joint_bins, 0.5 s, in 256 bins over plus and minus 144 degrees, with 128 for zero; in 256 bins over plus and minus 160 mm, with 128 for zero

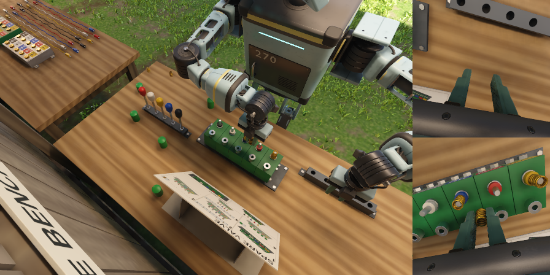R joints 103 2 -90 91 86 -89 93, 403 74 158, -1 1 -100, 7 100 1, 17. L joints 106 73 -92 109 89 -87 36, 431 403 170, 0 -1 -100, 0 100 -1, 32. Torso joints 474. Base. Camera 848 210 904, -41 -33 -85, -58 81 -3

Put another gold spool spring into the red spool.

129 124 128 126 129 128 128 0 128 128 128 128 128 128 128 74 128 128 128 128
